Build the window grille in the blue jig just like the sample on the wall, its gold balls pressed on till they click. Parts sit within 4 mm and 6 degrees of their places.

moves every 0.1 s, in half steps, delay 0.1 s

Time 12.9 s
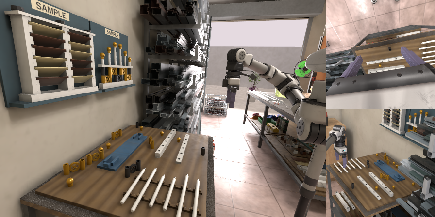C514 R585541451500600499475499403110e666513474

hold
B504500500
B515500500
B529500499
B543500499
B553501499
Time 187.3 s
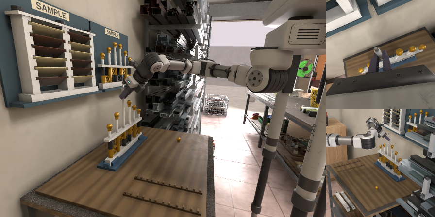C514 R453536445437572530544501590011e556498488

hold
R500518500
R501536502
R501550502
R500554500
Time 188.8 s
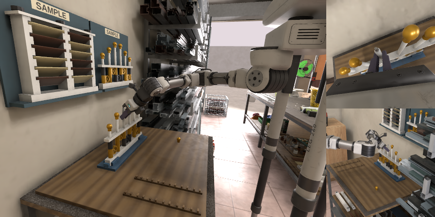C514 R453561444437571530545501590011e556512488

R502500499
hold
R500500500
hold
R500500500500500500516
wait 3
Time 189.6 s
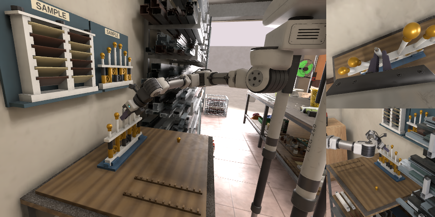C514 R453562444437571530545501590011e556512488

hold
hold
R507492497
R520478489
R532472489499500498500
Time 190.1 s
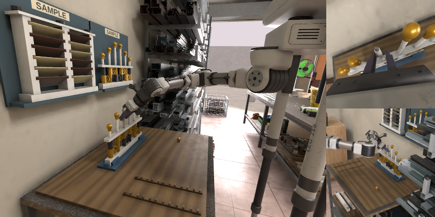C514 R453561444437571530545501590027e556512488

R543478496499498496500
R553500511495498491500
R567524529492498483500
R577544541491496476513
R582550547489496473500
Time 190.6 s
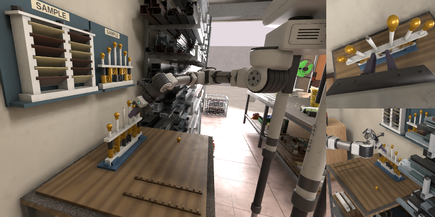C514 R466559446441576527543501590027e565509492

R586552549489496473500
R587552548489496473500
R587552548489494473500
R586552549489496473500
R587550551489496473500
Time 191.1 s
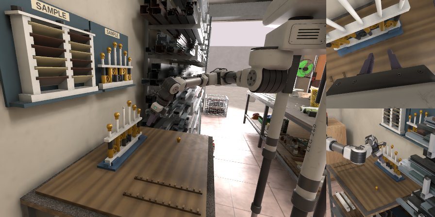C514 R485571457458589518540500592040e587510497

R587550551489496473500
R589548549489496473500
R587548548489496473500
R586548549490496475500e547488495
R584546548490496475500e539492494
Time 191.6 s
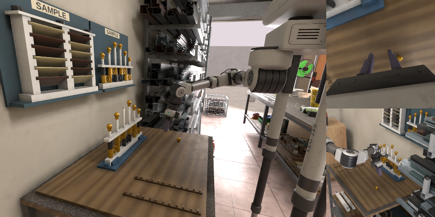C514 R508584470480598507535501594040e605509497

R574540541491496476500
R554530529493496482500
R532518518497498490500
R513506507
hold
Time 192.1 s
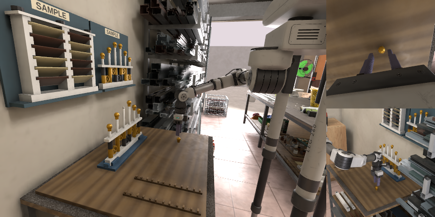C514 R526594481499600499532501595040e612509496

R500500500
hold
hold
R500512500
R500526500
R499536498
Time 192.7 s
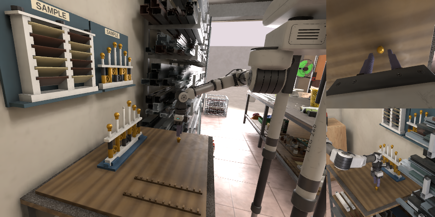C514 R527597481500600499532501595040e612509496

R497538500
R498536501
R500528500
R500516500
hold
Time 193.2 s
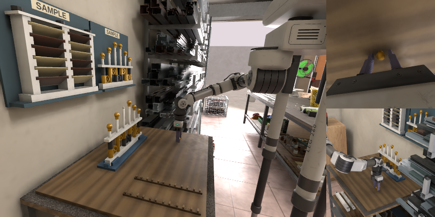C514 R527605481500600499532501595040e611515496

hold
R501498502500500500460
hold
R500500500
hold
hold
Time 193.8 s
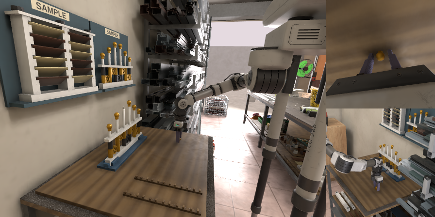C514 R527605481500600499532501595039e611515496

hold
R500496500
R495478497500502500500
R484458493500506500500
R459442481500514500500e465472508
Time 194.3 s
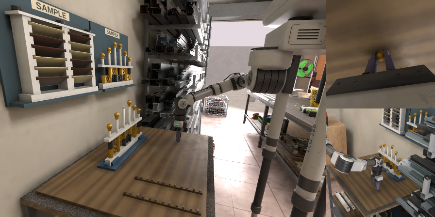C514 R526604481500600499532501595021e611514496

R437436469500520500500
R422434460500524500500
R418434458500526500500
R417432461500526500500
R417430461500526500500e416472498
